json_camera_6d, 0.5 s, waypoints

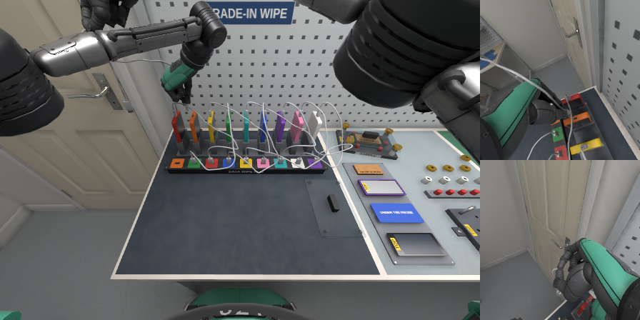R -282 -236 328, -53 72 44, -57 -69 45, 0, tips 18 39 107, 19 52 108, 6 44 64, -10 42 57, -22 41 52. L -167 -183 532, 2 49 87, 100 -9 3, 0, tips 15 -41 126, 17 -53 126, 7 -45 63, -10 -43 56, -22 -42 51. Base. Head 0 43. Camera 490, 0 -67 -74
{"right": {"position": [-0.282, -0.236, 0.328], "rotation": [-0.626, 0.007, -0.780, -0.568, -0.689, 0.450], "gripper": 0.000, "thumb": [0.018, 0.039, 0.107], "index": [0.019, 0.052, 0.108], "middle": [0.006, 0.044, 0.064], "ring": [-0.010, 0.042, 0.057], "little": [-0.022, 0.041, 0.052]}, "left": {"position": [-0.167, -0.183, 0.532], "rotation": [-0.092, -0.869, 0.487, 0.996, -0.088, 0.030], "gripper": 0.000, "thumb": [0.015, -0.041, 0.126], "index": [0.017, -0.053, 0.126], "middle": [0.007, -0.045, 0.063], "ring": [-0.010, -0.043, 0.056], "little": [-0.022, -0.042, 0.051]}, "base": [0.000, 0.000, 0.000], "head": [-0.001, 0.756]}

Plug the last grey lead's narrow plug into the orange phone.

{"right": {"position": [-0.281, -0.235, 0.328], "rotation": [-0.627, 0.009, -0.779, -0.568, -0.689, 0.449], "gripper": 0.000, "thumb": [0.018, 0.043, 0.105], "index": [0.019, 0.049, 0.106], "middle": [0.006, 0.044, 0.064], "ring": [-0.010, 0.042, 0.058], "little": [-0.021, 0.041, 0.052]}, "left": {"position": [-0.159, -0.187, 0.546], "rotation": [-0.205, -0.855, 0.477, 0.979, -0.175, 0.108], "gripper": 0.000, "thumb": [0.016, -0.057, 0.120], "index": [0.019, -0.038, 0.120], "middle": [0.007, -0.045, 0.063], "ring": [-0.010, -0.043, 0.056], "little": [-0.021, -0.042, 0.051]}, "base": [0.000, 0.000, 0.000], "head": [0.000, 0.755]}
